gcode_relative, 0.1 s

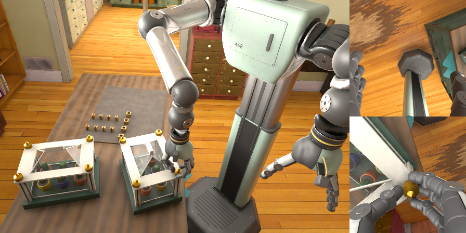R 510 50 167, -1 2 -100, -56 82 3, 20, tips 0 -15 144, 23 10 144, 0 22 148, -23 10 144. L 449 384 376, -1 0 -100, 40 -92 0, 126, tips 0 76 145, 23 -74 147, 0 -74 147, -23 -74 147. Base. Camera 931 440 847, -56 -56 -61, -74 67 6

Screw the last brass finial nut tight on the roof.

T1 G91 G1 X0.2 Y-0.9 Z-0.2 A0.2 B0.1 C-6.3 S5.1
T1 M100 (middle) 0.0 -1.6 -0.8
